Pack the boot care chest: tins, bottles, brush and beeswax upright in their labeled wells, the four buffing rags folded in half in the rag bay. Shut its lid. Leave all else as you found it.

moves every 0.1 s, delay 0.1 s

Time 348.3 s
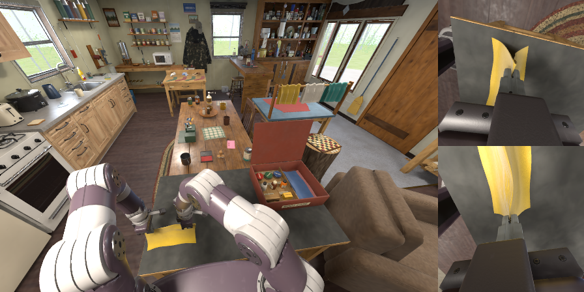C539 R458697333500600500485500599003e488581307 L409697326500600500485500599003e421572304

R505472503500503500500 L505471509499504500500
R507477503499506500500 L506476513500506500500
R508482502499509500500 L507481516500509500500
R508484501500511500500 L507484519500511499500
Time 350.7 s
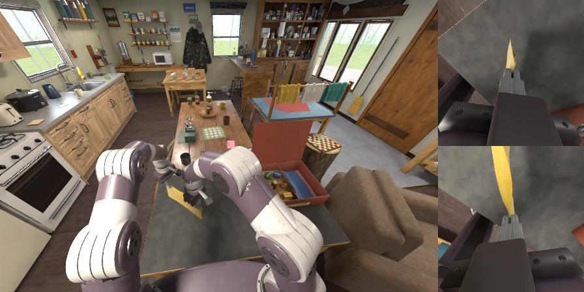C539 R470665342499600500555500584003e504561302 L429665368500600499555501584003e437567312

hold
hold
hold
hold
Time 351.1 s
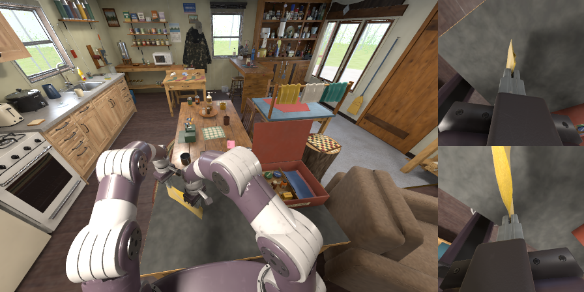C539 R470665342499600500554500584003e504561302 L429665368500600499555501584003e437567312

hold
hold
hold
B502498497
B506493489
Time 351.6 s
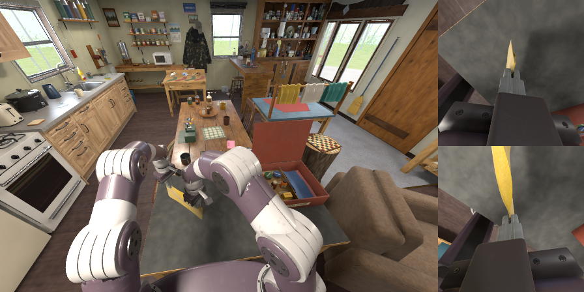C539 R470665342499600500554500584003e504561303 L429665368500600499555501584003e437567312

B511486478
B516479467
B521473457
B526467448
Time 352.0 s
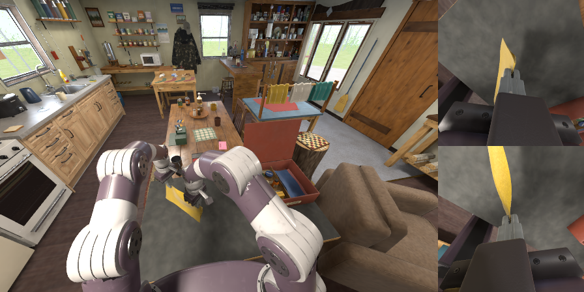C539 R471665342499600500554500584003e505561303 L430665368500600499555501584003e438567313

B529461439
B532457433
B534453427
B536450422
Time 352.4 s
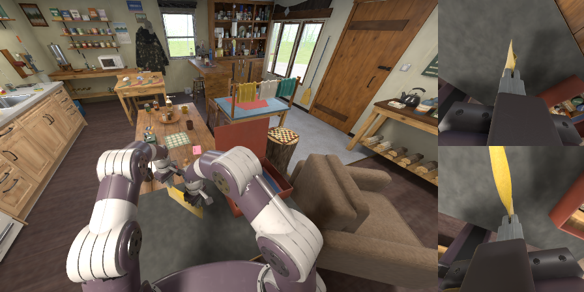C539 R471665342500600500555500584003e505561302 L430665368500600499555501584003e438567312

B537448420
B539447418
B539447418
B537449420
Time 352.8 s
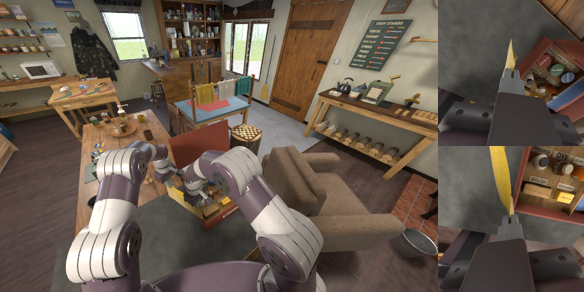C539 R470665341499600500554501584003e504561302 L429665367500600499555501584003e437567311

B536450423
B534453427
B531457433
B528462440
